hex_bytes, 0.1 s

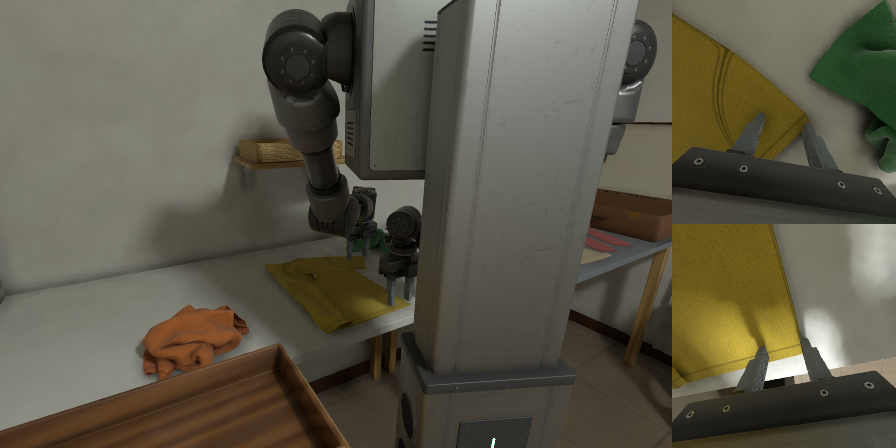R 169 453 818, 0 100 0, 87 0 49, 45. L 75 452 1119, -7 99 12, 87 0 49, 53. Base. Camera 1234, 0 29 96, 100 0 0

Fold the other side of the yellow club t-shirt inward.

8017FD8108008008009798167F581180080080085B800800800
